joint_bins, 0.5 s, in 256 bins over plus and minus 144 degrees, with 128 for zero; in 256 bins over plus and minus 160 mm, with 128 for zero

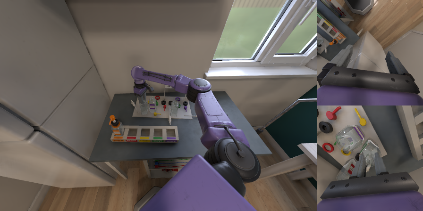R joints 92 43 87 70 -54 -107 34, 614 -296 139, 0 0 -100, -46 89 0, 27. L joints 170 39 49 86 27 -152 100, 379 250 534, 0 0 -100, 0 100 0, 94. Torso joints 715. Base. Head -38 46. Camera 114 -49 652, 55 -43 -72, -61 -79 0

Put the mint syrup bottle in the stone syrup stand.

132 131 128 134 132 124 140 60 128 128 128 128 128 128 128 255 129 128 128 128 128 128
